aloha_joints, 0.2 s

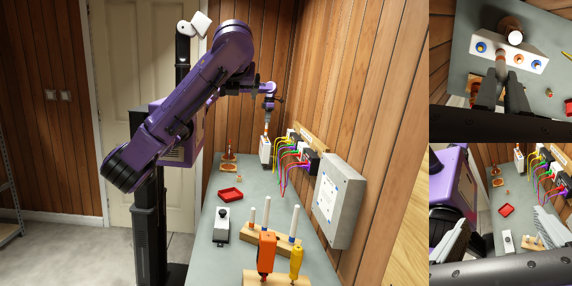R joints 137 98 94 109 116 127 -84, 276 -324 579, 2 87 -49, 100 -2 0, 94. L joints 147 67 26 66 -34 -108 -149, 482 606 317, 0 0 -100, 16 -99 0, 17. Torso joints 834. Base. Camera 295 -997 642, -10 95 -30, 99 12 5
[2.562, 1.169, 0.448, 1.154, -0.591, -1.888, -2.596, 0.18, 2.387, 1.709, 1.645, 1.897, 2.027, 2.215, -1.467, 1.00, 0.834, 0.000, 0.000, 0.000]

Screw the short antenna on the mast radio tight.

[2.560, 1.166, 0.446, 1.151, -0.588, -1.887, -2.590, 0.31, 2.387, 1.708, 1.645, 1.897, 2.027, 2.214, -1.466, 1.00, 0.834, 0.000, 0.000, 0.000]
